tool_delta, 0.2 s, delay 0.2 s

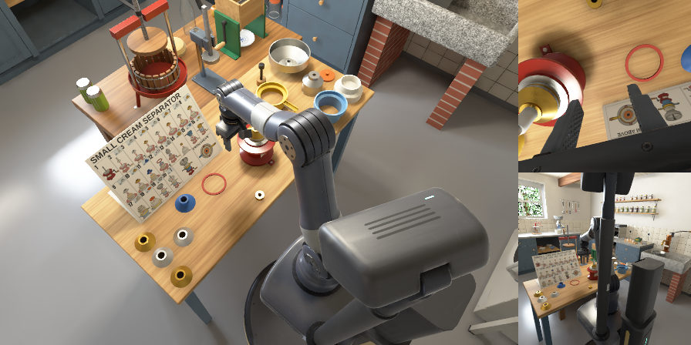R -72 939 680, 0 100 0, -66 0 -75, 54. Base. Camera 1155, 1 86 51, 100 -1 0

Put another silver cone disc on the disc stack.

R510599535499500500500 B500500500
